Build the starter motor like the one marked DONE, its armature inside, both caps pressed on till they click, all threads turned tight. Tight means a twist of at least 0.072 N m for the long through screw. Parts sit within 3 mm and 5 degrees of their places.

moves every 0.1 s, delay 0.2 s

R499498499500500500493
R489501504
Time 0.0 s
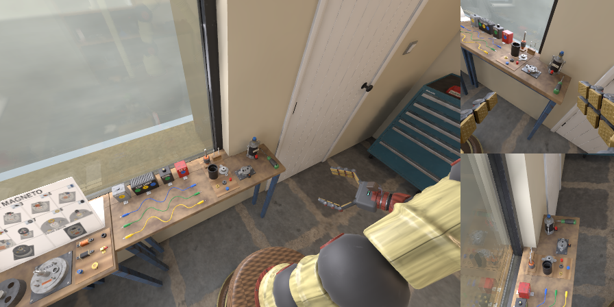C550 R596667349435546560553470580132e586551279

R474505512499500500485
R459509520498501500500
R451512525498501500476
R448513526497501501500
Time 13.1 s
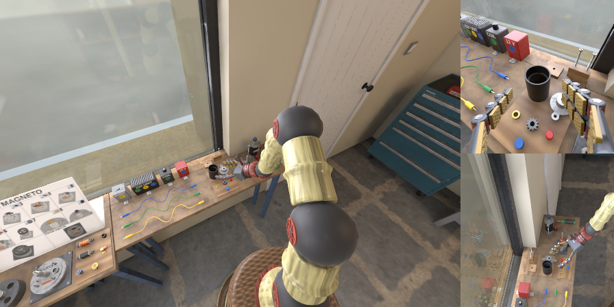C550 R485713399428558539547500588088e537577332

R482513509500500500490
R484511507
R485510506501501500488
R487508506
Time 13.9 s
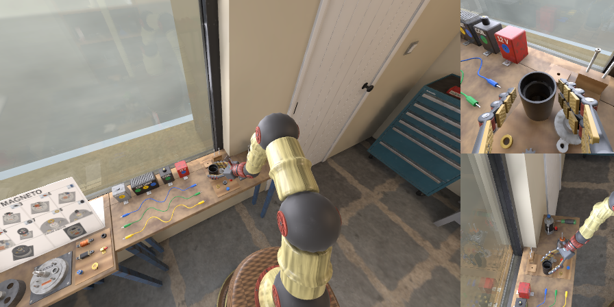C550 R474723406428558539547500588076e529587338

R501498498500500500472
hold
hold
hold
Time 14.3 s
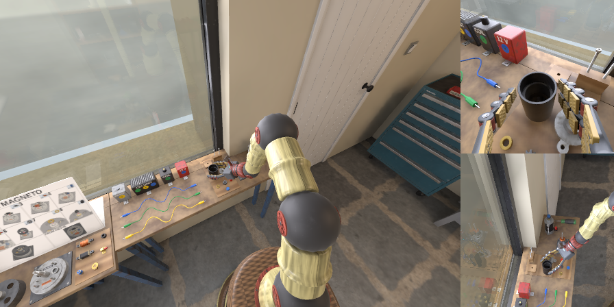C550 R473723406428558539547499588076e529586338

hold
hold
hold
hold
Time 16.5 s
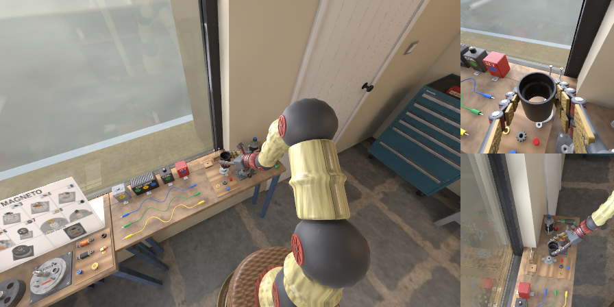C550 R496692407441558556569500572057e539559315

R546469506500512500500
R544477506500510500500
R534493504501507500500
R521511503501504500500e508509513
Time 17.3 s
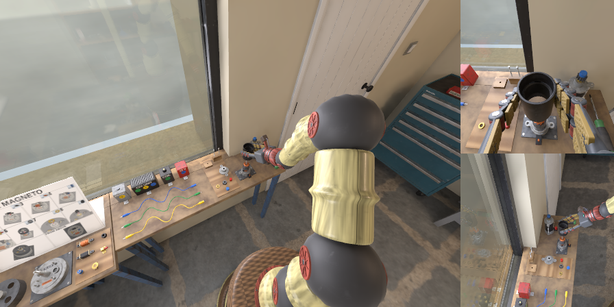C550 R522687411456558569584500554057e547558313

R500515498
R500502498
hold
hold
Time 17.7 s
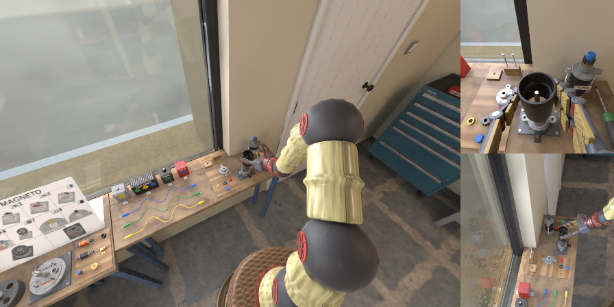C550 R522698411456557569584500554057e548563318

hold
hold
hold
R499498499
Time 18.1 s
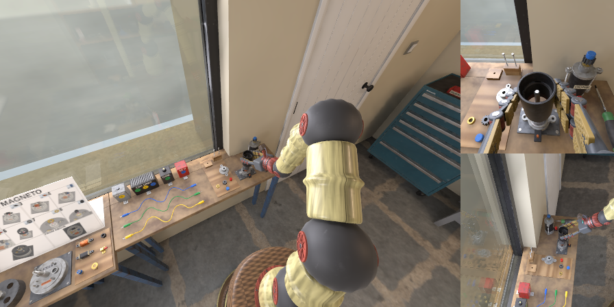C550 R522698411456558569584500554057e548563319

hold
hold
hold
R500501500
R499506501
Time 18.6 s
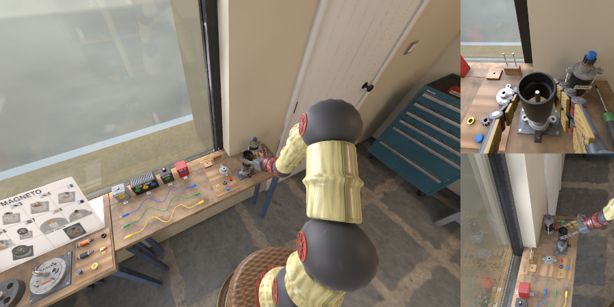C550 R522698411456558569584500554057e547563319

R499512500
R500515499
R501518498
R501521498
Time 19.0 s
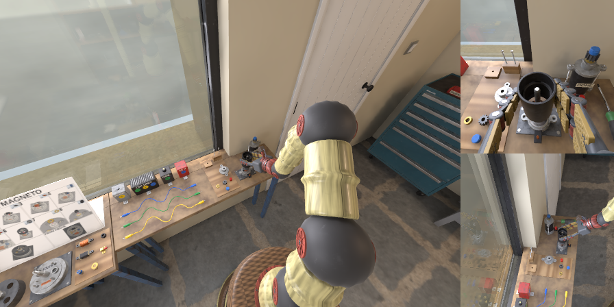C550 R522703412456558569584500554057e548567322

R500523498
R500521499
R500516498
R500510498
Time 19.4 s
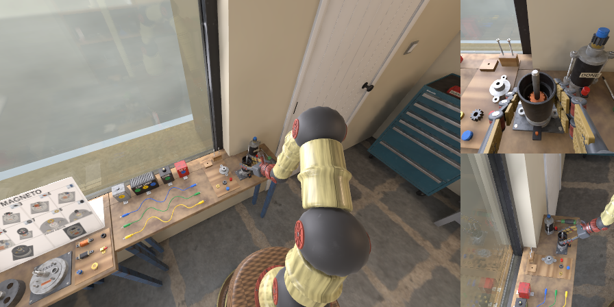C550 R522714411456557569584500554057e548575328

R500504498
hold
hold
R500499499500500500517
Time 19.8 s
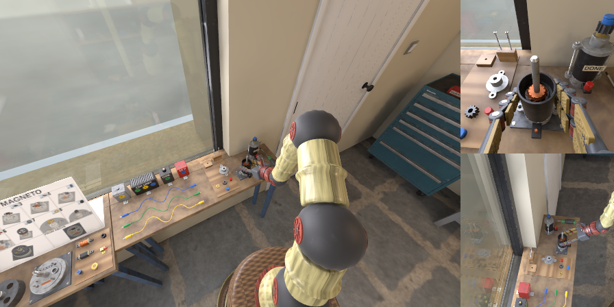C550 R522717412456557569584500554057e549578330

hold
hold
hold
R500498499
hold
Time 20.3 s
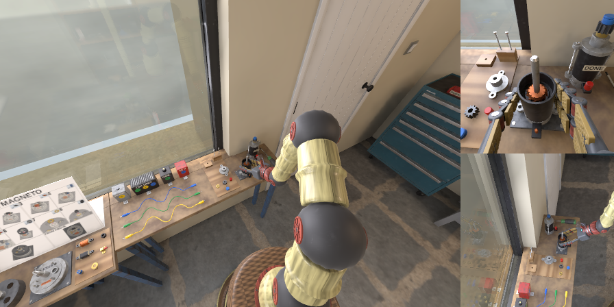C550 R522717412456557569584500554064e549578330

hold
hold
hold
R506490489
R512481479499499500496
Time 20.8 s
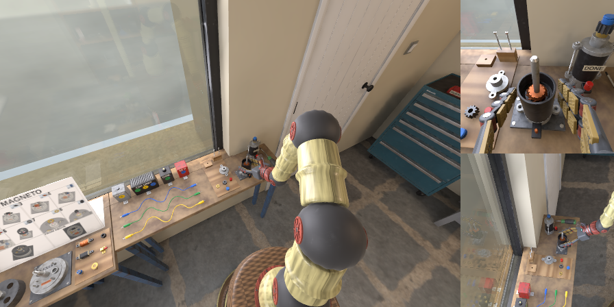C550 R522717412456557569584500554074e549578330

R512469473497493498500
R507462473494486496491
R500460476491480492500
R493464479490475490488
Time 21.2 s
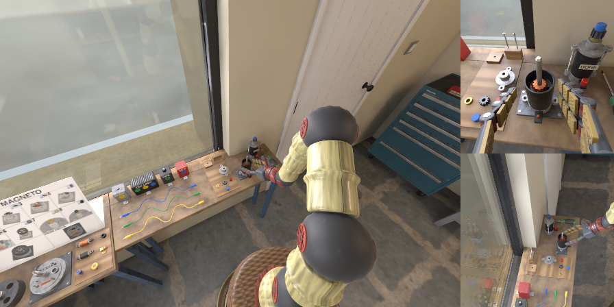C550 R526706402452561562579500561074e552566321

R481472485490472488500
R472483490490471486494
R468494497491471485500
R468503502493471485496
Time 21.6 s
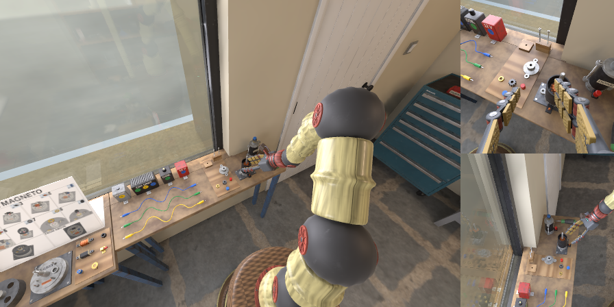C550 R519695395445577533551499586060e548554316

R469509506495471484500
R471512508497471484496
R473514510499471484500
R475516511501472484497
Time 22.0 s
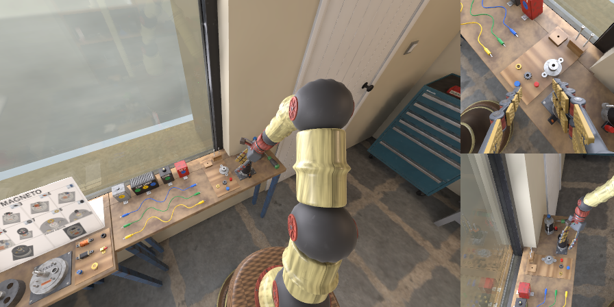C550 R506698397458590505511500599053e538556325

R476518513503472484500
R476520515504472485500
R477523519506472485500
R478526523507473486500
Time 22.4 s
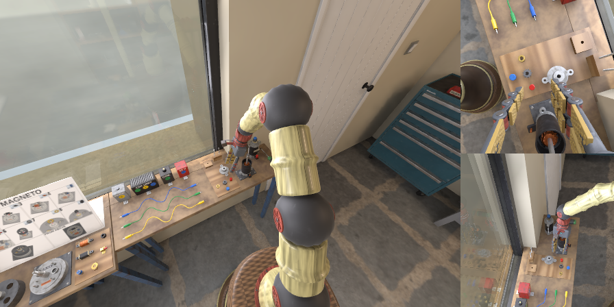C550 R496707403481598493469500595050e524565334

R483525523507478489500
R490521520506484493500
R497511512504491497500
R501502503502497499500
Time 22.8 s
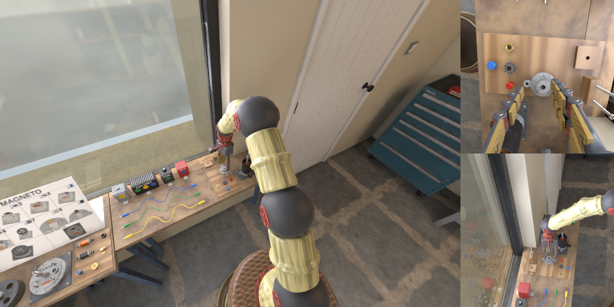C550 R489718412499600498440501580050e514576340

hold
hold
hold
hold
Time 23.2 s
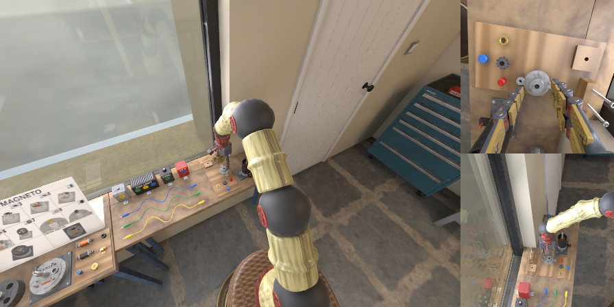C550 R488719414500600500438500578050e512577340

hold
R502499499
hold
hold
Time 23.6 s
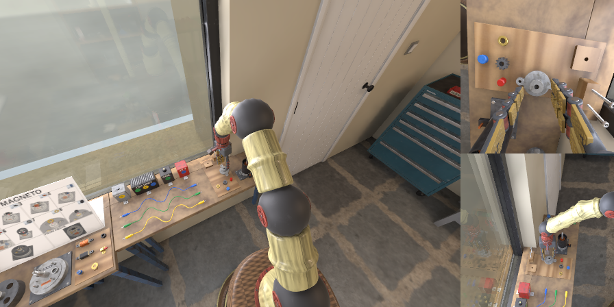C550 R488719414500600500438500578050e512577340

hold
R502509500500500500497
R503520500500500500494
R502524499
R501517500
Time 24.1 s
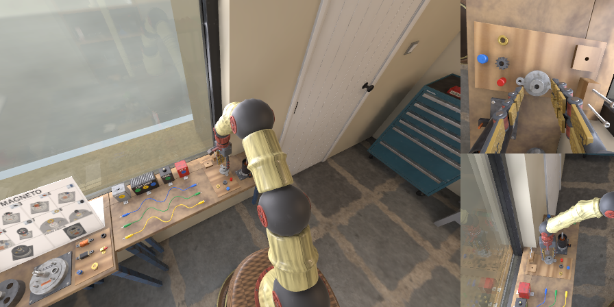C550 R489722414500600500438500579050e512580343

R501508499
hold
hold
R501498499500500500474
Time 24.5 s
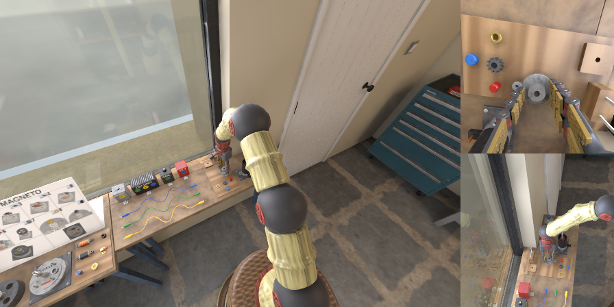C550 R489729414500600500438500579044e512583344

Re499502506
hold
hold
hold
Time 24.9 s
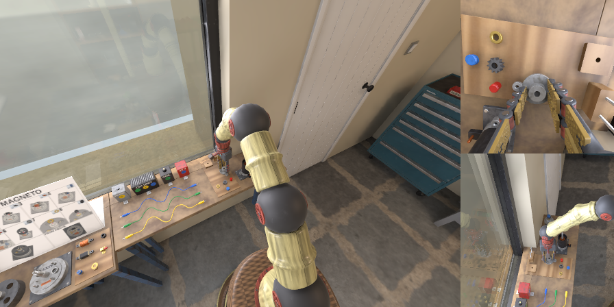C550 R489728414500600500438500579030e511583344

hold
hold
hold
hold
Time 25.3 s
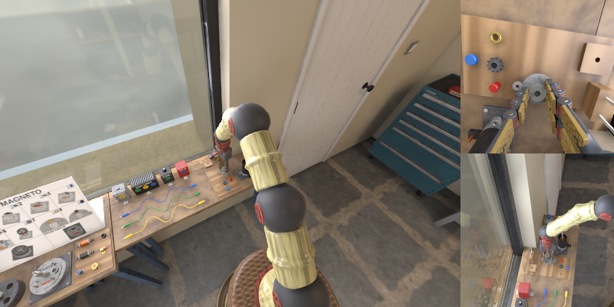C550 R489728414500600500438500579028e511583344

hold
R502498498
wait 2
R501498499
hold
R501495499500499501500
R501480499500494501500
R503463499500488500500
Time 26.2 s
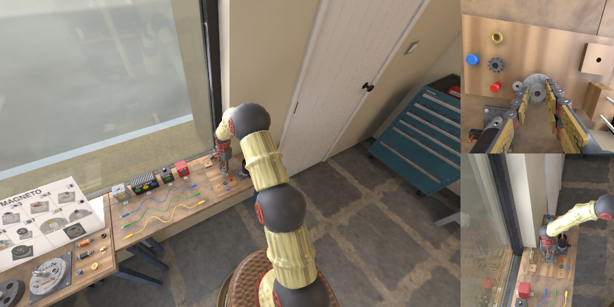C550 R489728413500600500438500578028e512582344

R505452500500480500500
R508453499500473500500
R511458499500469500500
R513463499500468500500
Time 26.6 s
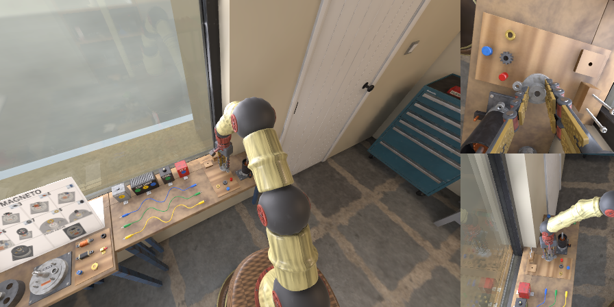C550 R490714413500600500422500563028e515572337

R516466499499469500500
R518468499499469500500
R521471499500469500500
R524472498500469500500
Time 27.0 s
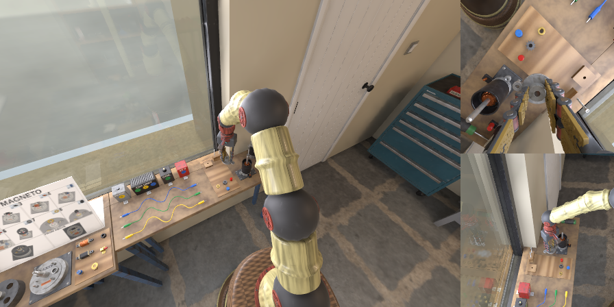C550 R496699413500600500402500521028e519564332

R528475498500469500500
R531477498500469500500
R537482497500469499500
R540487497500471499500
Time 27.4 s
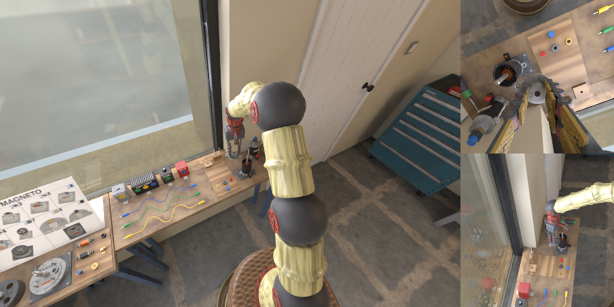C550 R506688413499600500403499476028e526558327

R534497498500477500500
R525506498500484500500
R513506499500492499500
hold
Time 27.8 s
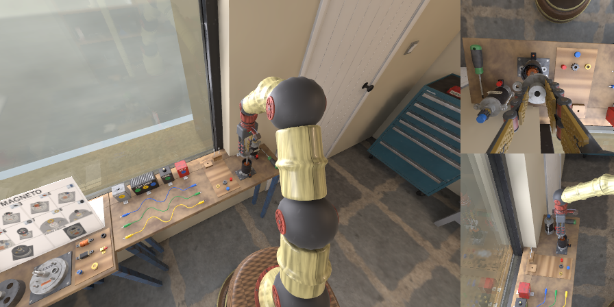C550 R520685412499600500419499442028e531556326

R499498499
hold
R500498498
hold
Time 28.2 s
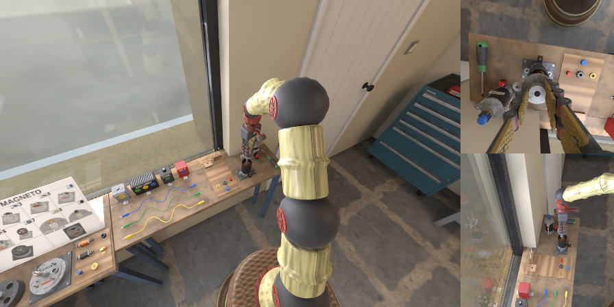C550 R522687412500600500421500438028e532556326

R500501499
R499506499500499500500
R499513499
R500520499
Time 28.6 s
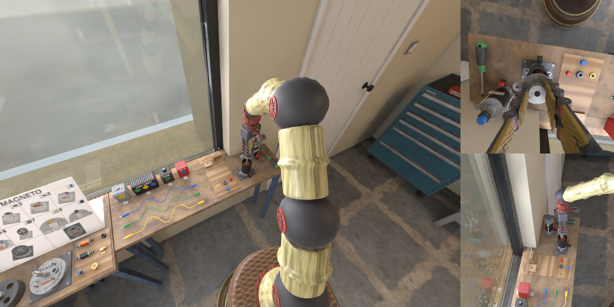C550 R522687412500600500421500438028e532557327

R500525499
R500526499
R501523499
R501517498
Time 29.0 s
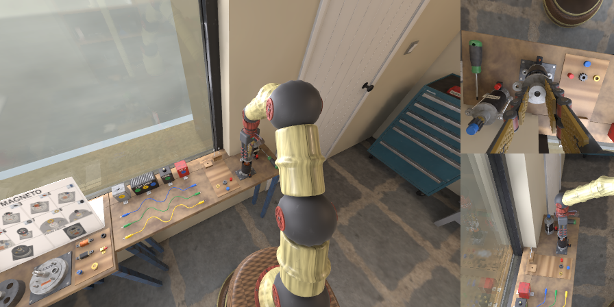C550 R521697412500600500422500437028e531562332

R501509498
hold
hold
R500500499500500500514
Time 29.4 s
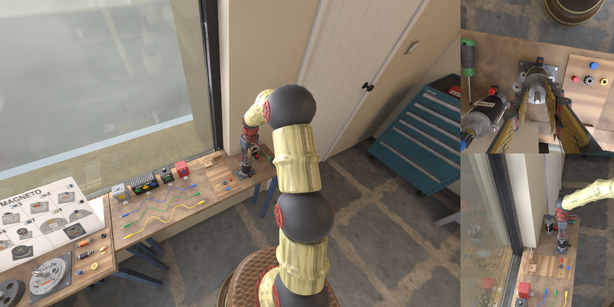C550 R522704412500600500422500437028e531564334

R500499499
hold
hold
hold
hold
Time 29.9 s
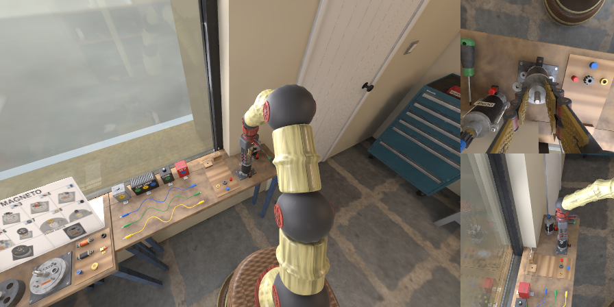C550 R521704412500600500422500437030e531564334

hold
hold
R501484499
R501469498500501500496
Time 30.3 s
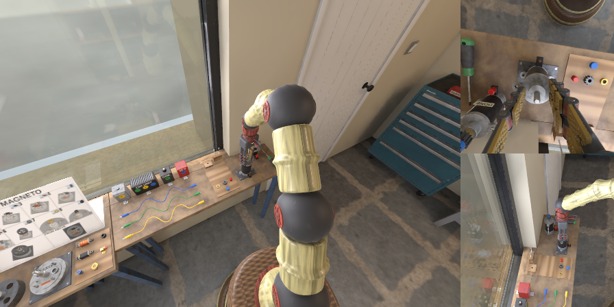C550 R521704412500600500422500437042e531564334

R500456493500504500500
R497453487500508500493
R488454488500511500500
R478461493499514500495
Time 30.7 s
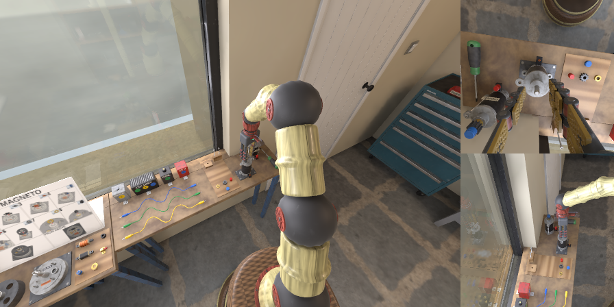C550 R521691410500600500420500441040e531556325

R465476503499516500500
R456491511499517500496
R455504516500518500500
R457511518500518501496
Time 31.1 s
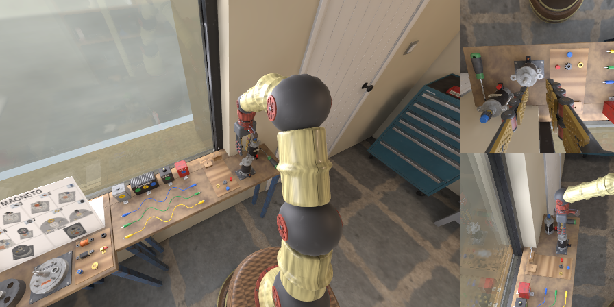C550 R510677410500600500409500459032e526554323

R461516519500518501500
R463519520501518501500
R464523523501518501500
R466527525501517501500
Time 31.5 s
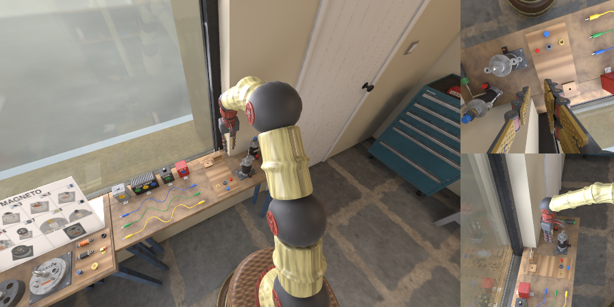C550 R492683417500600499401500484026e517563331

R469530527501516500500
R473530528501514500500
R481525525501510501500
R490519519501506501500
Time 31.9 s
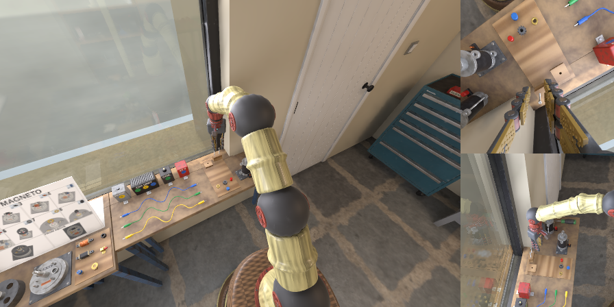C550 R478695428501600499400501509026e509579342

R497509510501503501500
hold
hold
hold
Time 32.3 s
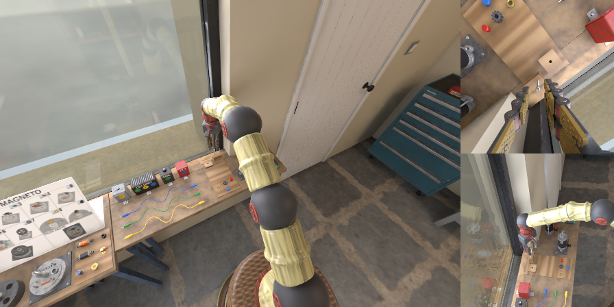C550 R473702435501600499401501517026e507586345

R501508499501500500495
R500516499500500500493
R500517499
R501511500
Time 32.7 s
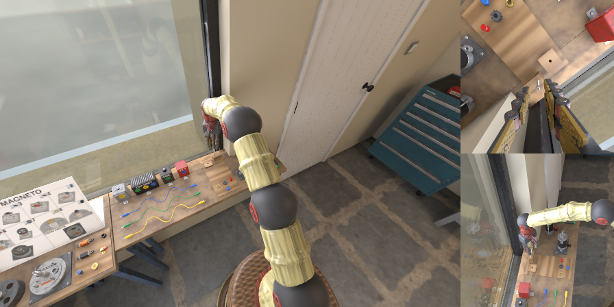C550 R473704435500600500401500517026e506588347

R502505498
hold
hold
R501498499501500501482
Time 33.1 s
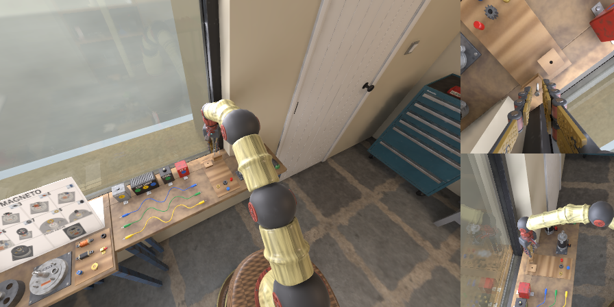C550 R473709435500600499401501517018e506590347

hold
R501498499500500500500
R501498499
hold
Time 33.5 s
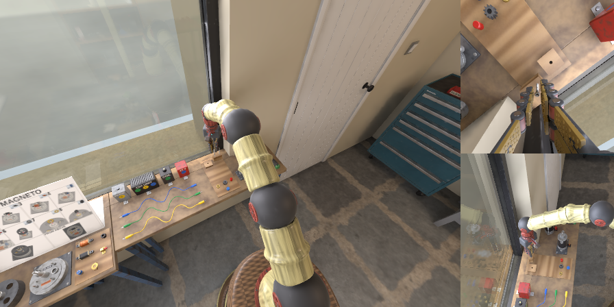C550 R473709435500600500401500517009e506590347

hold
hold
hold
R502485499
R501471499
